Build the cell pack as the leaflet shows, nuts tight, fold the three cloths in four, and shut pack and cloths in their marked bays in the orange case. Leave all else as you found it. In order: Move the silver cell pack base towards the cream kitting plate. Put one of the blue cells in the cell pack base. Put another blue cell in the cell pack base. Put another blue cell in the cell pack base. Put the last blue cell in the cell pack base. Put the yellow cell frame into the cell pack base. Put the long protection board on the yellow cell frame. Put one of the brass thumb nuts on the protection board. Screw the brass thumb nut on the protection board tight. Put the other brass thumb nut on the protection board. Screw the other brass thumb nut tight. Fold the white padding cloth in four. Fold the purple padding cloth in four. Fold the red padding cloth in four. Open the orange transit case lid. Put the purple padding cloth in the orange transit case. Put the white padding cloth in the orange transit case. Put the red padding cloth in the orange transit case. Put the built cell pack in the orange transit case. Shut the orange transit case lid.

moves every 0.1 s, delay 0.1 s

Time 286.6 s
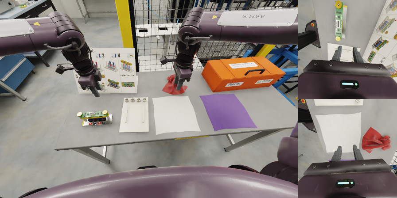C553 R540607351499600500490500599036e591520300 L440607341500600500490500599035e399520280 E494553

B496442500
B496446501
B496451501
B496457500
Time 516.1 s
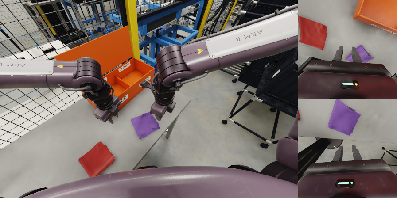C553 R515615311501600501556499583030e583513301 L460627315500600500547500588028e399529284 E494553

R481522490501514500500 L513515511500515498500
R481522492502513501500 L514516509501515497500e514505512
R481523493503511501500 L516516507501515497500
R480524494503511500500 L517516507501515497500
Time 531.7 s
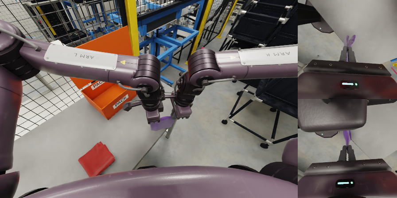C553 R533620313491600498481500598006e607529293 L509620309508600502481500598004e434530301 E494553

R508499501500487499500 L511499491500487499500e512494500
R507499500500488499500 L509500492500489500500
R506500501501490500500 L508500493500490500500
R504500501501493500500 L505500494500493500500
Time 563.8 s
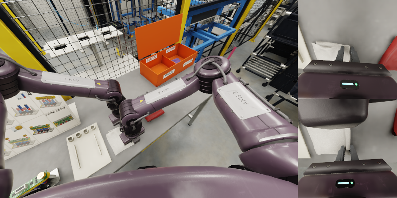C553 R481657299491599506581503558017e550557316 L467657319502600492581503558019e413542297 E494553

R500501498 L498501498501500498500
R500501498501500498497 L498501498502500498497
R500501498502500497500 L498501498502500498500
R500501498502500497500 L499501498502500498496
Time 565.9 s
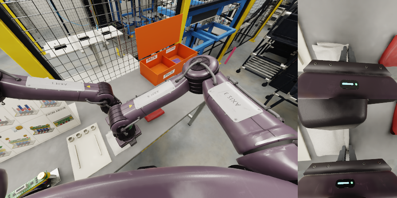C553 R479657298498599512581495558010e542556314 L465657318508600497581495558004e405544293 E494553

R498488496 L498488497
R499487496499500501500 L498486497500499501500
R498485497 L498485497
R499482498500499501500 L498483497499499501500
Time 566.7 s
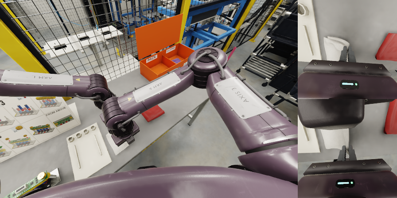C553 R477644296496599510579497561009e544550314 L462644315507600496580497560004e401537288 E494553

R499478498500497501500e500472497 L497479496499497501500e497489494
R499478498499497500500e501477497 L497478496499497501500e497487493
R499478498499497500500e502479497 L497478496500497501500e496488492
R499478497e502476496 L498479496500497500500
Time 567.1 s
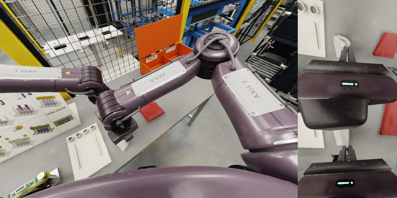C553 R476634295495599509577498564009e544540314 L460634314506600496577498564004e399531285 E494553

R499478497500498501500e503479496 L497479496499498500500
R499479497499497501500 L497479496499498501500
R499481498499497500500 L498480497499498501500
R500484499500498500500 L499483497499498501500
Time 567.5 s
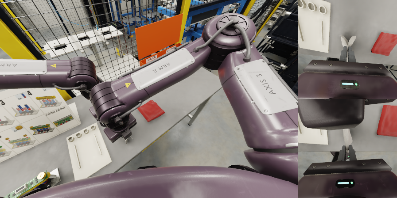C553 R475623295493599508574500568010e545530312 L459624313505600495574499567004e396526280 E494553

R500489499500499500500e502492498 L499488497500498501500
R500493499500499500500e501490497 L500492498
Re501493498 L500496499
R501499499
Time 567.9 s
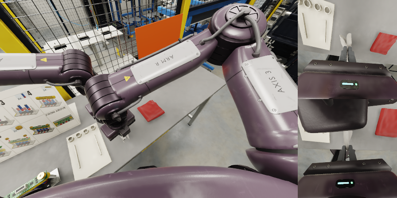C553 R475619295493599508572500569010e545526311 L458619312505600495572500569004e396525278 E494553

hold
hold
hold
hold
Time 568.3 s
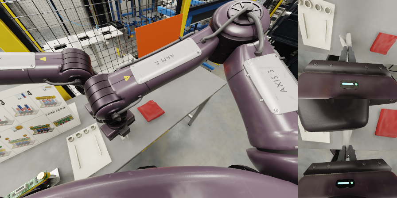C553 R475619294493599508572500569010e545526310 L458619312505600495573500569004e396525278 E494553

hold
hold
hold
hold
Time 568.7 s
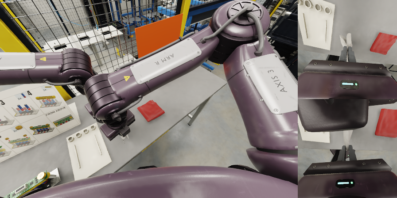C553 R475619295493599508572500569010e545526311 L458619312505600495573500569004e396525279 E494553

hold
hold
hold
hold
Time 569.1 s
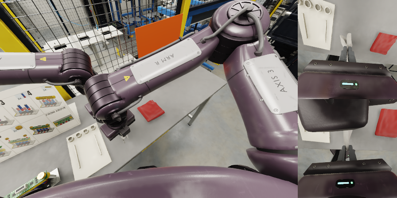C553 R475619294493599508572500569010e545526311 L458619312505600495573500569004e396525278 E494553

hold
hold
hold
R503498500500498501500 L502498499500498500500
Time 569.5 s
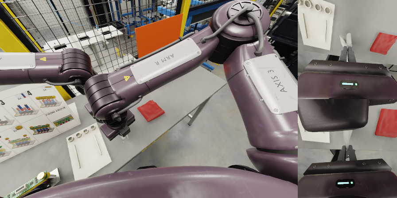C553 R475619294493599508572500569010e545526311 L458619312505600495573500569004e396525278 E494553

R505496502500496501500 L503496500500496500500
R509494505500494501500 L505493501500494500500
R512492507501491501500 L507491501500491500500
R514490510501489501500 L509489502500489501500
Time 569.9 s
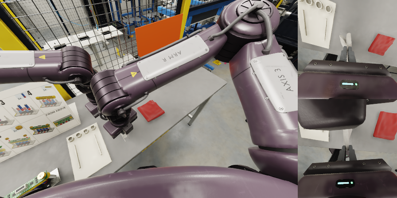C553 R478617297491599507565500576010e551525311 L460617313506600495566500576004e396524279 E494553

R515489511501488501500 L509488502500488501500
R515489511501488501500 L509488502500487500500
R515490511501487501500 L509488502501487500500
R514491511501487501500 L509488502501487501500e507493503
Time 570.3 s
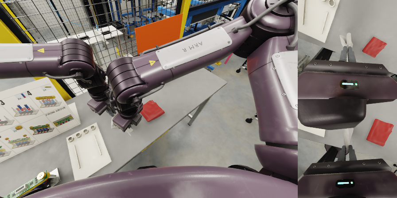C553 R483613301488599507552500585010e559523310 L462612314506600496552500586004e397523279 E494553

R514492510501488501500 L510490501500488501500e510488503
R514493510501488502500 L510491501500488501500e511486502
R513493510501488503500 L510491500500487501500e510489502
R513493510501488502500 L510491500500487501500
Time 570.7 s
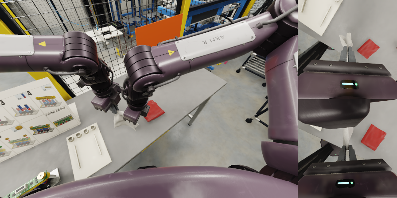C553 R489610307485599505535500594010e569522309 L466608315505600498534500594004e401519280 E494553

R512494510501487502500 L510491500500488500500
R511495510500487503500e521499494 L510492500500487500500
R511496510500488503500 L509493500500487501500
R511497510501488503500 L510494500500488502500e512491504
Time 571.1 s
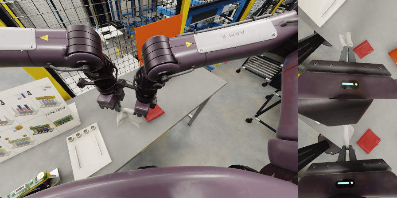C553 R494607312480598503515501599010e579521307 L470605315504600499515500599004e404517281 E494553

R510498510501488504500 L510495499500488502500e514487502
R509498509500488504500 L510495499500487501500e512491503
R509499509500488504500 L510496499501488501500
R507500508500489504500 L508497499500490501500
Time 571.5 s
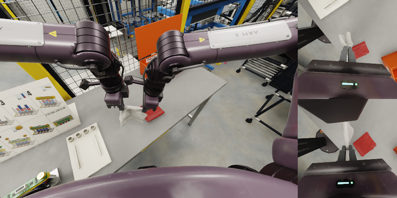C553 R498607317473596498494500600010e588523304 L475603316502600500493500600004e410512283 E494553

R506500507500491504500 L506497499500491501500
R505499505500494502500 L503497499500494501500
R503499502500496501500 L502498498500497500500
hold
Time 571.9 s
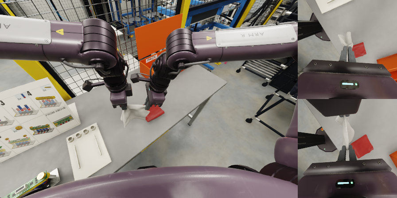C553 R500607319470595495484500599010e591524302 L477602316501600500484500599004e411512284 E494553

hold
hold
hold
hold
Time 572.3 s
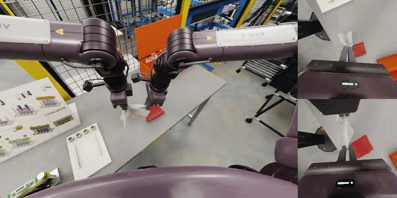C553 R501607319470595495483500599010e592525302 L477602316501600500484500599004e411512284 E494553

hold
hold
hold
hold
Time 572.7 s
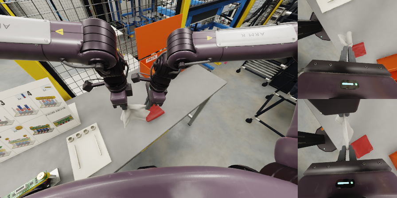C553 R501607319470595495483500599010e592525302 L477602316501600500484500599004e411512284 E494553

hold
hold
hold
hold
R500500499500500501500 L500500499500500502500
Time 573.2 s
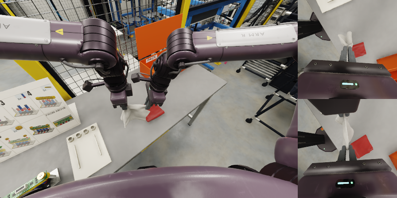C553 R501607319470595495483500599010e592525302 L477602316501600500484500599004e411512284 E494553

R499502499500500503500 L500500499500500503500e511492501
R499504499499500505500 L501499499499500505500e517488500
R499505498499500507500 L500499498499500507500
R498507498498500510500 L501499498499500507500e523489503
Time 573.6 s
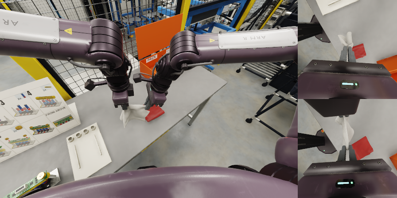C553 R500608320463593494483500599010e596528301 L477601316494600499484500599004e418508285 E494553

R497508498498500511500 L500499499499500507500
R497509498498500511500 L500499499499500505500e519491501
R496508498498500512500 L499500499500500503500
R495508498498500512500 Le508495499
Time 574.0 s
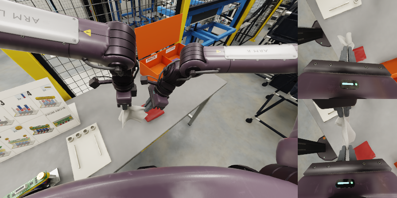C553 R499612319450586491483500599010e601534300 L477602316486599498484500599004e424505285 E494553

R495508498498500511500
R494507498498500511500 L499499499500500500500
R494507498498500511500 L499499499
R495507498499500510500
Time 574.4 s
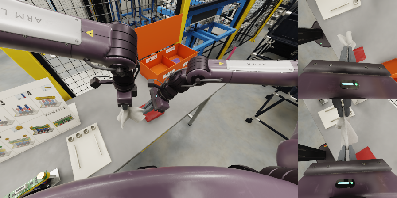C553 R496616319434574488483500599010e608544296 L477602316485599498483500599004e426503284 E494553

R496505498499500509500 L499499499500500500495
R497503498499500506500
R498502499499500503500
hold
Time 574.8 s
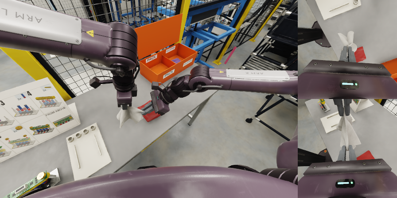C553 R495618319427568487483500598010e610547294 L477602316485599498484500599003e426503284 E494553

R499500499
hold
hold
hold
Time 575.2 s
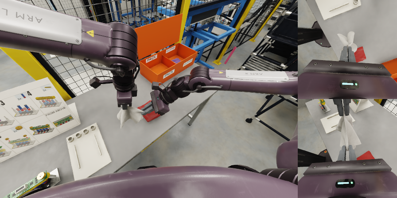C553 R495618319427567487483500599010e611548294 L477602316485599498484500599003e426503284 E494553

hold
hold
hold
hold
R500501498501502500500 L500501498500501500500
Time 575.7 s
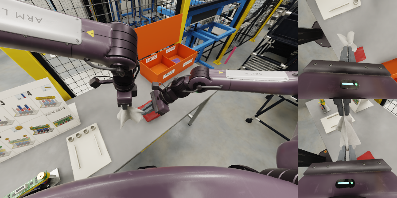C553 R495618319427567487483500599010e611548294 L477602316485599498484500599003e426503284 E494553

R501503497501504500500 L501504498500503499500
R502507495500506498500 L502508498500507498500
R502510493500508497500 L503511498500510496500
R503512492500510497500e504501497 L502514499500511495500
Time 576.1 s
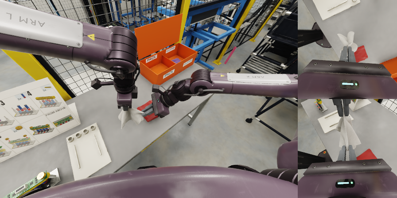C553 R496621317428569493490500599010e612549293 L478605316487599498491500600003e425504285 E494553

R503513492500511497500 L501515499501512496500
R500513493500510497500 L498515499501511496500
R498513493500509496500 L495514499500509496500
R493512494500508496500 L491512501500508496500
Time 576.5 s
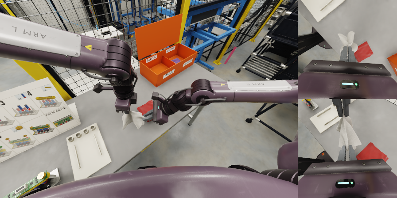C553 R496627315430572504506500600010e613550292 L478612316493600500508500600003e422507286 E494553

R489511496500508496500 L488511501500507496500
R488511497500507496500 L487510501499506496500
R487511497500506496500 L487510501499505496500
R487510497499506496500 L488510502500505496500
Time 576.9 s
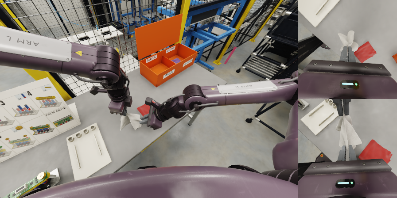C553 R492632313436576511517500599010e608553297 L473617317499600499518501598003e416511286 E494553

R488510498499506495500 L487511501500505497500
R488510499499504495500 L487511501500504497500
R487510500499502494500 L488510501500502497500e484516499
R487510501499501493500e470497517 L488510502499501497500e483518499
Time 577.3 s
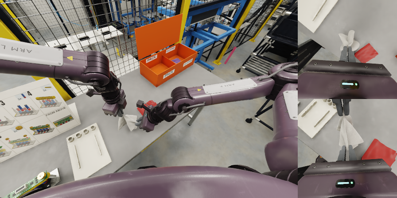C553 R487637313442580514524500597010e599554304 L468622318504600499525500597003e410514285 E494553

R487510502499501493500e470496515 L487511502499500497500e483518498
R487509502498500493500 L488510502500500497500e484519498
R488509501498500493500 L489510501500500497500e487517498
R488509502499500493500 L489510501499500497500e487516497
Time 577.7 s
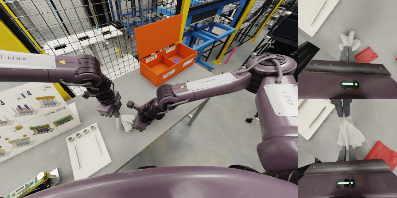C553 R481641314451586512525500597010e586553311 L463627319509600498525500597003e402522283 E494553

R488509502499500493500 L488511502499500497500e487518497
R487508502498500493500 L488511502500500497500e489516496
R487506502498500493500 L489511502500500497500e491512496
R487505502498500493500 L489510502e491514497
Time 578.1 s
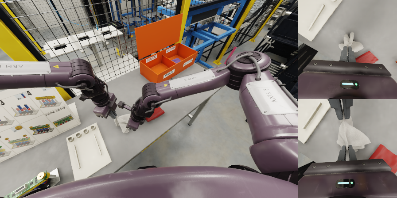C553 R475645316462592510525500597010e570553315 L457632320515599497525500597003e395530280 E494553

R487505503498500492500 L489510502499500498500e489516496
R487505503498500492500 L489511501499500497500
R486504503499500492500 L489510502
R486503503499500492500 L488510502500500498500
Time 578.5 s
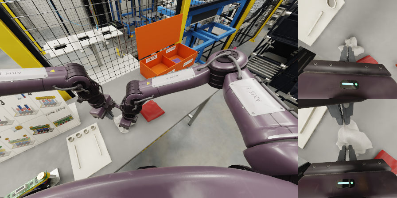C553 R469648317472596507525500597010e559553316 L452637322518598495525500597003e392535279 E494553

R487503503498500493500 L488510502500500498500e495513497
R488503502498500494500 L489510502500500498500e495514497
R490503502499500494500 L489510503e496512498
R493502501500500495500 L489510502500500499500
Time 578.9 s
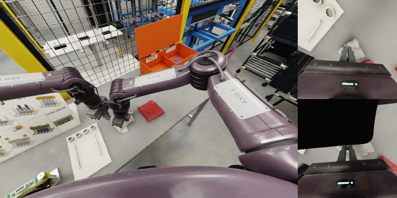C553 R463649319484599504525500597010e543553314 L446642323521598495525500597003e388541276 E494553

R496500500500500497500 L489510502500500498500
R499500499 L489510502499500498500
L489509502
L490508502500500499500
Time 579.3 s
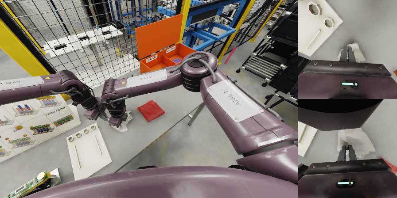C553 R461650319487599504525499597010e539553313 L442647325523597494524500597003e387543275 E494553

L491507502500500498500
L494505501e498508499
L497503500e499509500
L499501499e501507501
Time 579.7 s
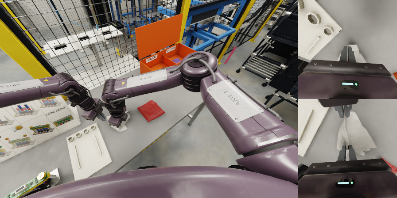C553 R461650319487599504525499597010e539553313 L438650326525597494524500597003e386546274 E494553

Le502503502
R501499500 L501499499
hold
R501499499
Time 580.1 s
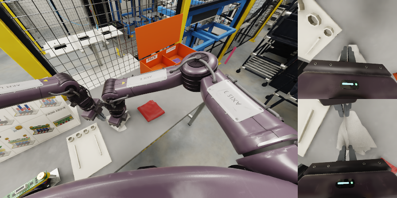C553 R461650320487599504525500597010e539553313 L437650326525597494524500597003e386547273 E494553

hold
R499500500
R497500500
R496501500
R496501500500500500510
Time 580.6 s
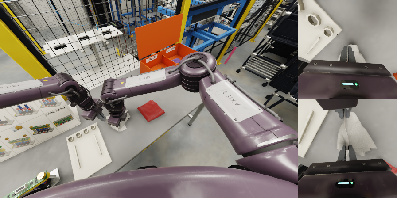C553 R460650320487599504525500597010e537553313 L437650326525597494524500597003e386546273 E494553

R498501500
R500501500500500500508
R501501499
hold
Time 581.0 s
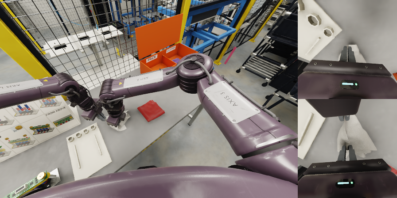C553 R459651320487599503524500597013e536554312 L437650326525597494524500597003e386546273 E494553

R501500499
R501499499500500500504
hold
hold
hold
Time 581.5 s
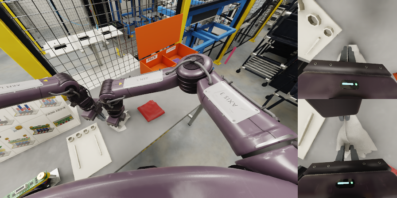C553 R459651320487599503524500597018e536554312 L437650326525597494524500597003e386546274 E494553

R501498499500500500505
R502496499
R502494499
R504490498499500498500
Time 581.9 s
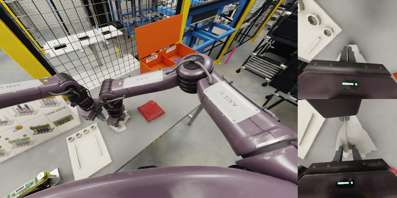C553 R459650320487599503524500597029e536554312 L437650326525597494524500597003e386546273 E494553

R507488497499500496500
R512490496499500494500
R516494494498500493500
R514497494498500494500
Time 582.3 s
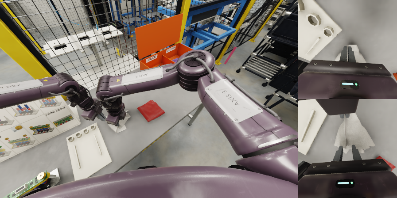C553 R462646319493600502524500597029e536551312 L437650326525597494524500597003e386546273 E494553

R511499495499500495500
R507499497
hold
hold
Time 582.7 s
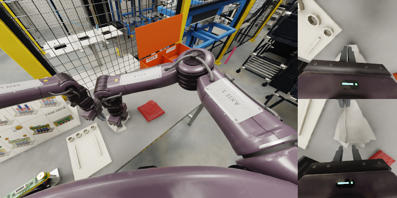C553 R466646318500600500524500597029e535550312 L437650326525597494524500597003e386546274 E494553

hold
R501501499500502499500
R500503499500505498500
R499506499499508497500
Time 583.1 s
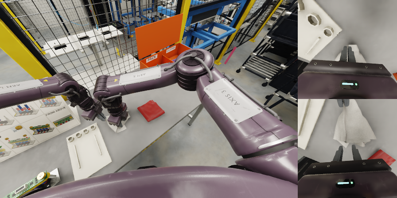C553 R466646318501600500527500596029e534550312 L437650326525597494524500597003e386546274 E494553

R499508500498510496500e484504495
R499508500498511496500e483501493 Le502501503
R499507500499510497500e484500494
R500508499499508497500e485503493
